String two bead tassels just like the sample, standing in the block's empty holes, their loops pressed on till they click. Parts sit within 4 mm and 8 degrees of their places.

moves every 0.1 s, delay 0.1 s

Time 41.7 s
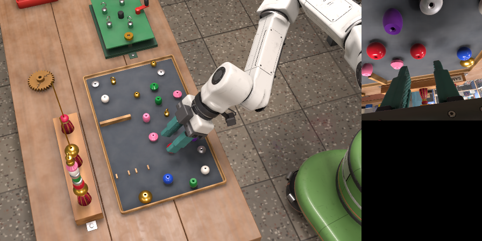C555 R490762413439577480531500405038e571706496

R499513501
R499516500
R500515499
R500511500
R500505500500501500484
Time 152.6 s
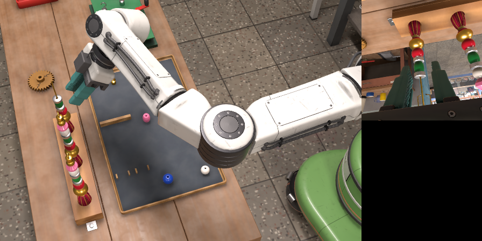C555 R436733427439576480531500405032e519689370

R545518482e519507468
R545518482e520506469
R545518482e520508473
R545519482e521510474
R545518482e522509475
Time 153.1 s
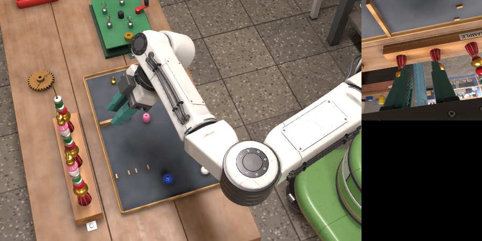C555 R460742418439576480531500405032e529694353

R545518482
R545518482
R545518482
R545518482e526508479
R545517482e527506480
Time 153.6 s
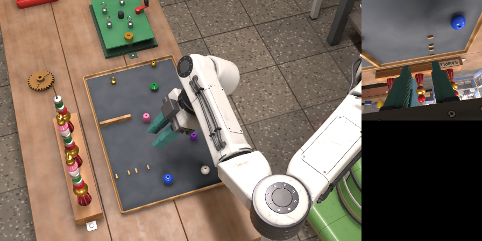C555 R484752408439577480531500405032e542700340

R544517482e528506481
R540516484
R534514487
R525510491
R516506494
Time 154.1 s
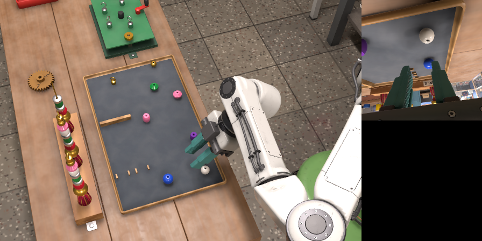C555 R506761400439577480531500405032e557704330

R508502496
hold
R500500500
hold
R499501500
R500507500
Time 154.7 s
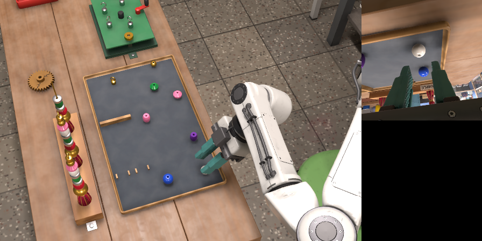C555 R511762398439577480531500405032e561705328

R500513501e499506502
R500516501e499507502
R500515500
R501510500
R501504500500500500486
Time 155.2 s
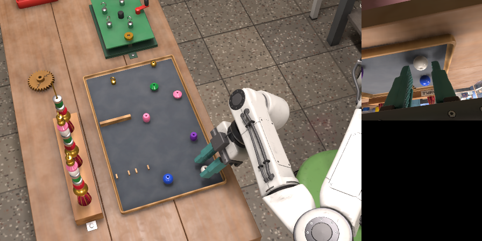C555 R510769398439577480531500405032e561708329

R500502500
hold
hold
hold
hold
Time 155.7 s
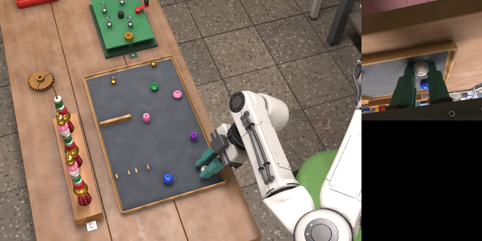C555 R510770398439577480531500405021e561709329

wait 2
R500493500
R499485501
R495475502e493485501
R489467505e486479505
R477466510
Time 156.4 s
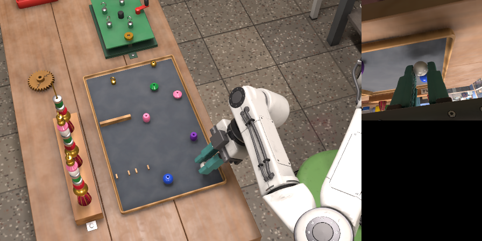C555 R509762398439577480531500405021e558703329

R466469514
R460472516
R459473517e471484520
R459474517e473483519
R459473517e475485520
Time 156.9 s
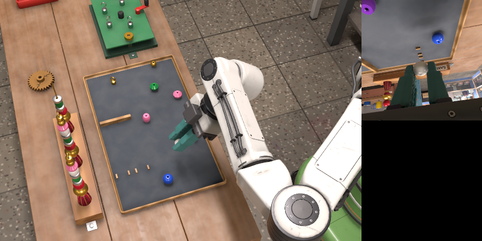C555 R492748405439577480531500405021e546697336

R459473517e476485521
R459473518
R459473518
R459472517
R459474517e481485524
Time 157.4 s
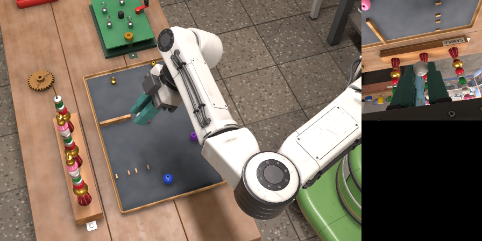C555 R468732415439577480531500405021e531688351

R459474517e481485526
R459474517e481485529
R459475516e483486529
R459474516
R460476514
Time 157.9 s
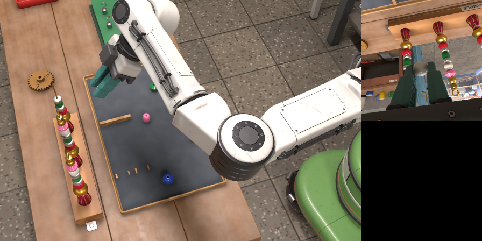C555 R448720423440577480531500405021e523681363

R463483509
R467489503
R471495499
R473499496
R478501495
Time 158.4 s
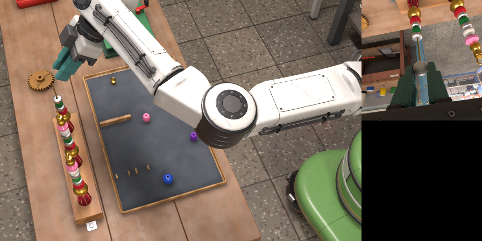C555 R427712427439577480531500405021e516679377

R484502496
R492501497
hold
R500499500
hold
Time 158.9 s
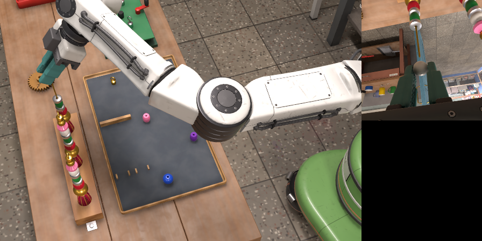C555 R422712425439577480531500405021e516680379

hold
R501503500e501499498
R501507500e501500498
R501509500
R500510500
R500516500
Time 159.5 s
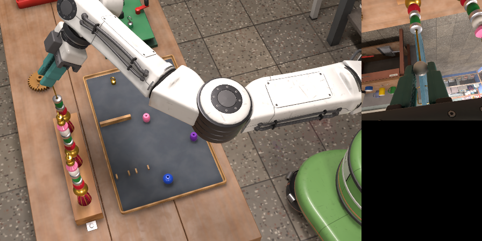C555 R422715425439577480531500405021e516680379

R500524500
R501527500
R500526500
R500520500
R500513500500500500511
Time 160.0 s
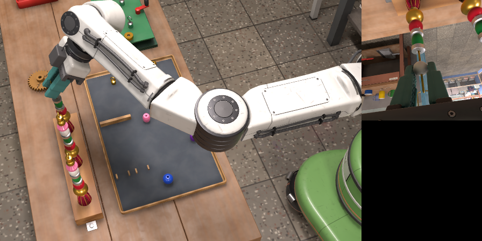C555 R422727425439577480531500405021e515687378

R501506500
hold
R500501500
hold
hold
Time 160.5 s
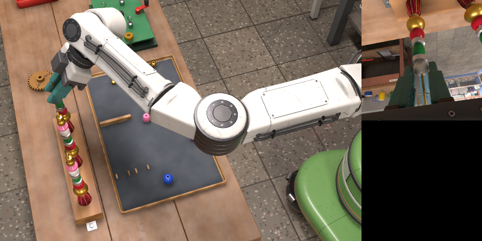C555 R422731425439577480531500405029e516689378

Re500496500
hold
hold
hold
hold
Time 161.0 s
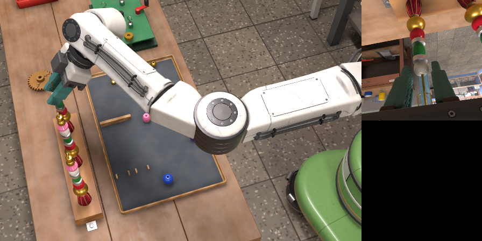C555 R422731425439577480531500405032e515688378

hold
R508498502
R516497505500500500504
R527499509
R536503513e504499489
R542511516e504502490
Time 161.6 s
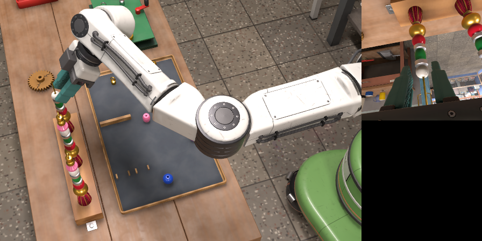C555 R428730428439577480531500405032e517688375

R544519519e502506494
R546524521
R546525521
R545524521e499513503
R545524521e498513506
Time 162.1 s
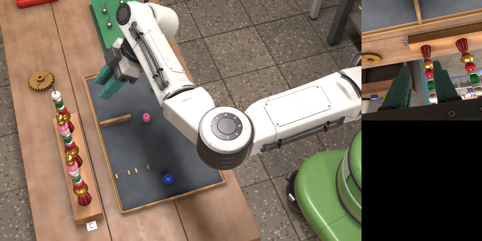C555 R451740438439577480531500405036e518692372

R545524520e497513510
R545525520e496515513
R545524521e495515518
R545524521e495517520
R541522519e494508521
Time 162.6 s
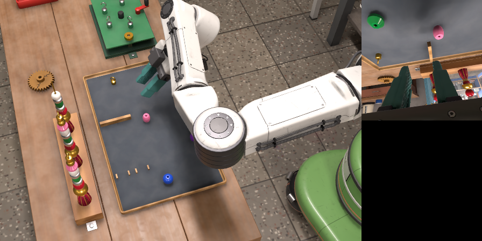C555 R475753449439577480531500405036e516700378

R536520516e493498522
R527515512e493492519
R518509508e495491515
R508503504e497492508
R503501501
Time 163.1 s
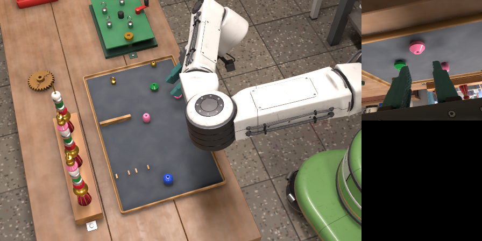C555 R492762456439577480531500405036e513700388

hold
hold
R500507501
R500514501
R500516500
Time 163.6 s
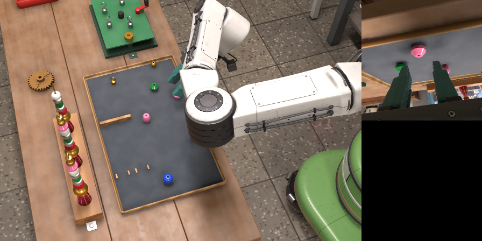C555 R493763457439577480531500405036e513699389

R500514500
R500510500
R500505500500500500485
R500502500
hold
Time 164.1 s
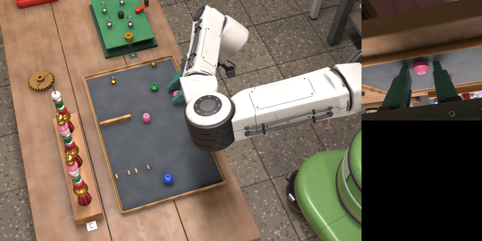C555 R493770457439577480531500405036e513704389

R501500500
R501500500
hold
R500500500
R500500500500500500497
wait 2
R500492500
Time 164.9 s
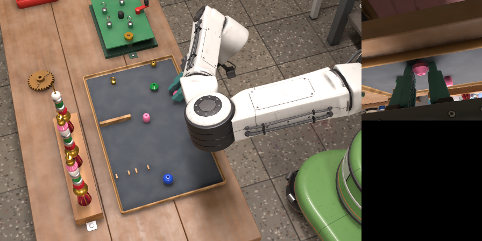C555 R493770457439577480531500405023e513704389

R499483499e499488499
R494471497e499480495
R486463494e500475489
R475462489e502473482
R465464484e505473479
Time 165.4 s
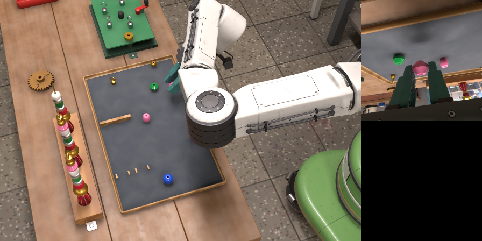C555 R489757455439577480531500405023e513697387

R460465482
R460465482
R460466482e507479483
R460466481e506481487
R459466482e506481489
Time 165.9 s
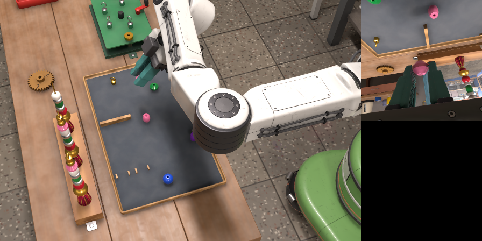C555 R466737444439577480531500405023e517682375

R460467482
R460466482
R460466481
R460467481e501486502
R460469482e501487503
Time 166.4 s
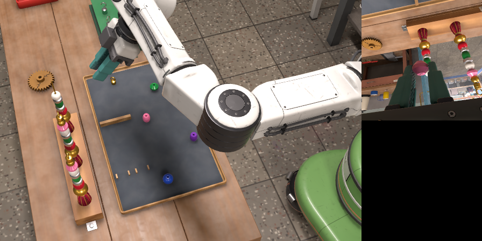C555 R446721435440577480531500405023e519676373

R463475485e499492506
R467485487e497498508
R470492489e496499510
R472496490
R477499492
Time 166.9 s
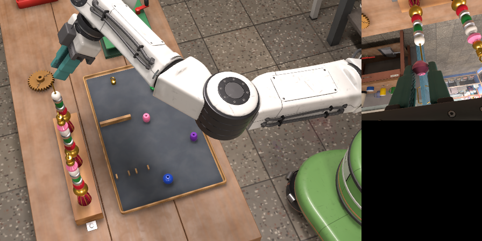C555 R428712427440577480531500405023e518673376

R483501495
R490502497
hold
hold
hold
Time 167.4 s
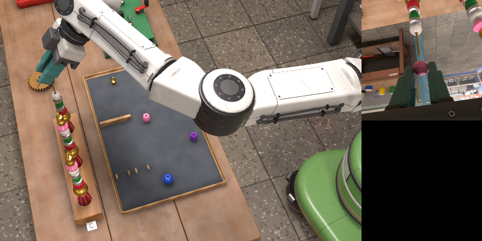C555 R421712425439577480531500405023e516674380

R501503500
R502506500
R501508500
R500508500
R500511500
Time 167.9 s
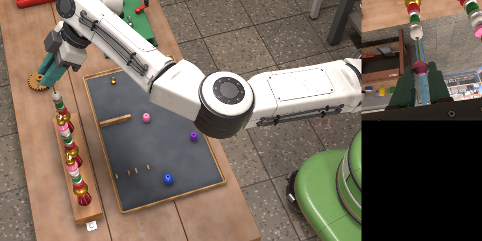C555 R422715425439577480531500405023e516675379

R501515500
R501518500
R500518501
R500515500
R500511500500500500511e500501500
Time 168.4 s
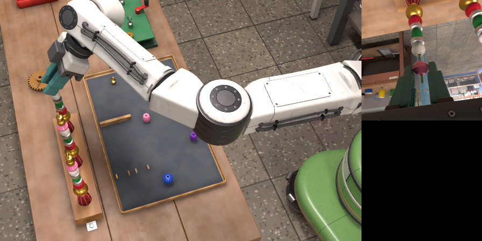C555 R422723426439577480531500405023e516680378

R500506500e500499500
R500501500
hold
hold
hold
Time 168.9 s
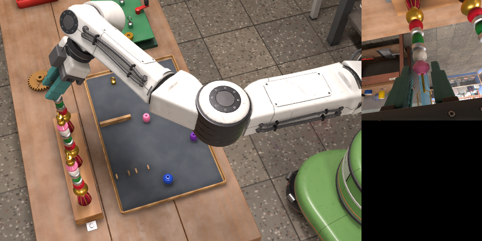C555 R422726425439577480531500405034e516681378

hold
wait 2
R507499502
R514498505500500500496
R522498510500501500500
R527501514500503500500
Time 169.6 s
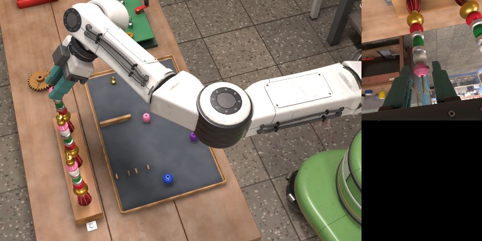C555 R424725426439577480531500405034e516681377

R526505518500509500500
R522510521500515500500e505505487
R518513523500518500500e504507489
R517514523500518500500e504507490
R517515524500518499500
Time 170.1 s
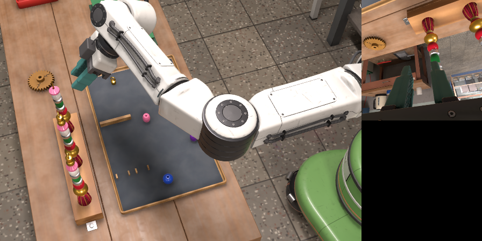C555 R437729436436576492512500401030e519682371

R518516524500518499500
R518515525500518500500
R518515524500518500500
R518515524500519500500
R518515524500519500500e502511496
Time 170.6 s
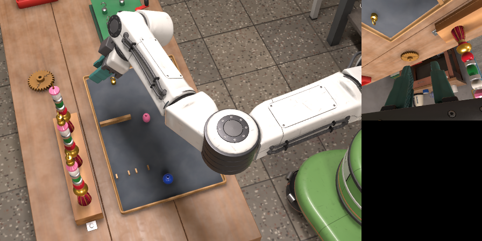C555 R446737449437577513479500402030e520689367

R518515524500518500500e501510499
R518515524500518500500e501510498
R519515524501518500500
R519515523500518500500
R519515523500518500500
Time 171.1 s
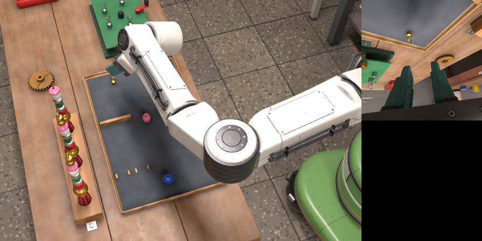C555 R456745462445576534448500415030e521695366

R519515524500518499500
R519515523500518499500e499512505
R519515523500518500500e499511505
R520515523501518500500e499512506
R521516523500518500500e499516508
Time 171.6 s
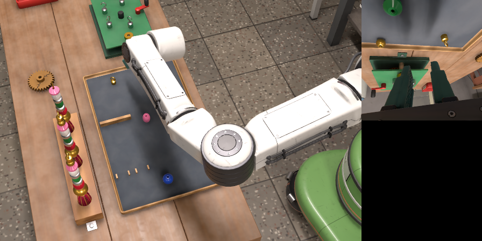C555 R466753474459577549422499437030e520702369

R520515523500518500500e499517509
R519514522500518500500e498515511
R515511517500515500500
R511508512500510500500
R506504506500505500500
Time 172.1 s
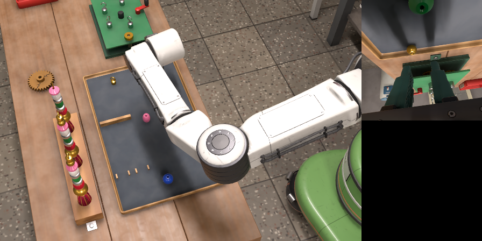C555 R476761486477577560407500464030e519709374

hold
R501500500
hold
R500501500
R500507501
R501513501
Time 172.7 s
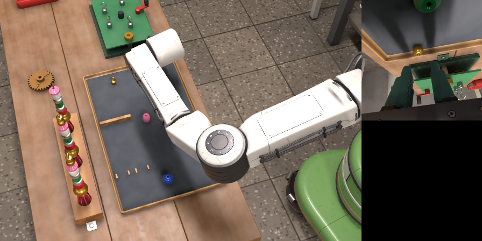C555 R477763487480577561405500468030e519711375

R501516501
R500515500
R501510500
R501504500500501500484
R500502500
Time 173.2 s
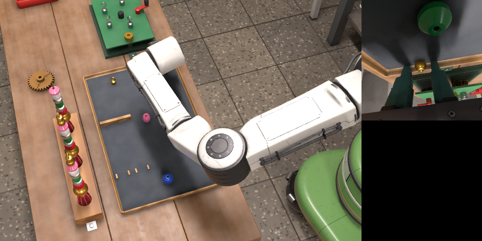C555 R478770488480577561405500469030e520716376

hold
hold
hold
hold
hold
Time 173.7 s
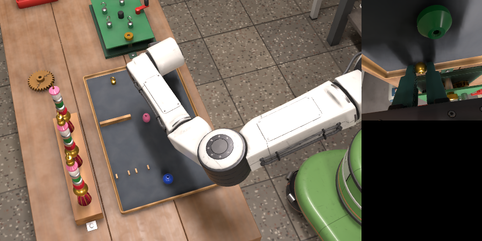C555 R477770488480577561405500469017e520716376

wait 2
R500492500
R500484499500499500500e498488496
R497474496500498500500e497482495
R494469493500495500500e497479494
R489470487500489500500e499478490
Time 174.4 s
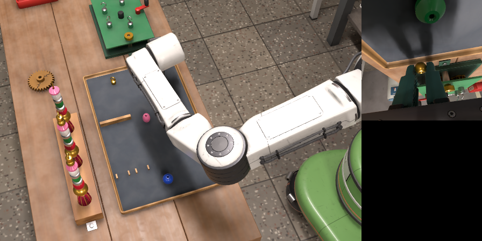C555 R477764487479577561405500468017e520712375

R484475482500484500500e500477489
R481477478500482500500e501477489
R481478477500481500500e502479489
R480479476500480500500e502479490
R480479476500481500500e502481492
